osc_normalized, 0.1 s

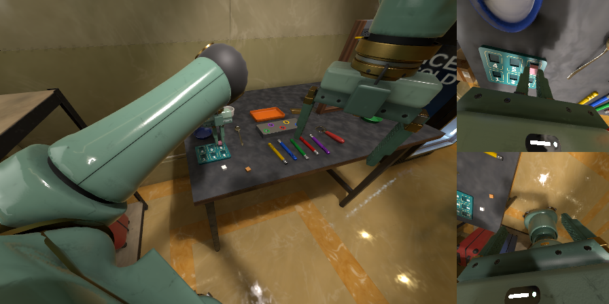R 475 13 1060, 0 0 -100, 0 -100 0, 110. L 576 360 836, -14 -21 -97, 79 -61 2, 15. Camera 196 48 1238, 59 42 -69, 58 -82 0

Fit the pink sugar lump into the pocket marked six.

[0.000, 0.000, 0.000, 0.000, 0.000, 0.000, -1.00, -0.001, 0.000, -0.013, 0.000, 0.000, 0.000, 1.00]
